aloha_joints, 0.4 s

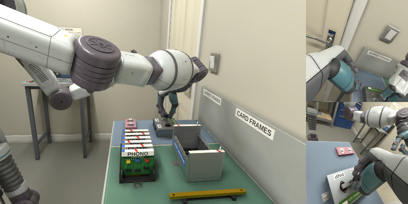R joints 75 4 -69 45 98 -89 -94, 730 108 87, 0 0 -100, -64 76 0, 18, tips 22 37 153, 33 73 154, 9 78 154. L joints 25 18 15 100 55 -73 29, 719 304 187, 21 -79 -57, -97 -26 1, 15, tips 21 -33 153, 23 -83 155, 8 -54 93. Torso joints 568. Base. Camera 531 -760 407, 14 95 -28, 99 -14 4
[0.429, 0.313, 0.257, 1.748, 0.958, -1.275, 0.499, 0.13, 0.021, -0.033, 0.153, 0.023, -0.083, 0.155, 0.008, -0.054, 0.093, 1.306, 0.067, -1.211, 0.781, 1.716, -1.554, -1.638, 0.15, 0.022, 0.037, 0.153, 0.033, 0.073, 0.154, 0.009, 0.078, 0.154, 0.568, 0.000, 0.000, 0.000]

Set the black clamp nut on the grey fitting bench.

[0.429, 0.312, 0.257, 1.750, 0.957, -1.275, 0.500, 0.13, 0.021, -0.033, 0.153, 0.023, -0.083, 0.155, 0.008, -0.055, 0.093, 1.308, 0.069, -1.211, 0.786, 1.715, -1.557, -1.630, 0.02, 0.021, 0.047, 0.151, 0.033, 0.071, 0.154, 0.009, 0.071, 0.152, 0.568, 0.000, 0.000, 0.000]
